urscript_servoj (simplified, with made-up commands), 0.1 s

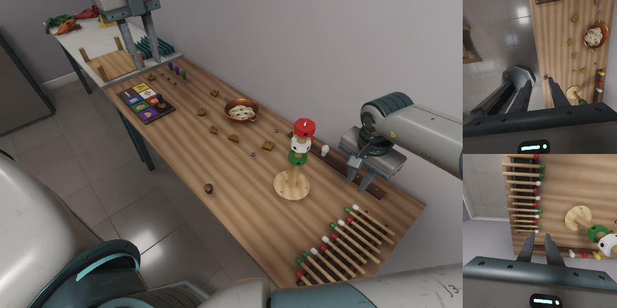R joints 112 57 -123 108 -93 70 73, 608 -386 246, 16 -6 -99, 40 92 1, 27. L joints 128 42 -104 108 121 -93 136, 521 210 498, 0 0 -100, 95 -31 0, 44. Torso joints 760. Base. Camera 113 -325 803, 56 39 -74, 52 -85 -5
right: servoj([1.9536, 0.9884, -2.1398, 1.8801, -1.6148, 1.2167, 1.2793])
right: rq_move(202)
left: servoj([2.2393, 0.7244, -1.8102, 1.8818, 2.1044, -1.6286, 2.3726])
left: rq_move(167)
set_torso([0.760])
set_base([0.000, 0.000, 0.0000])

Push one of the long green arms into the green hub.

right: servoj([1.8907, 0.9960, -2.1641, 1.8326, -1.6070, 1.2274, 1.7029])
right: rq_move(216)
left: servoj([2.2392, 0.7245, -1.8104, 1.8830, 2.1039, -1.6278, 2.3733])
set_base([0.000, 0.000, 0.0003])
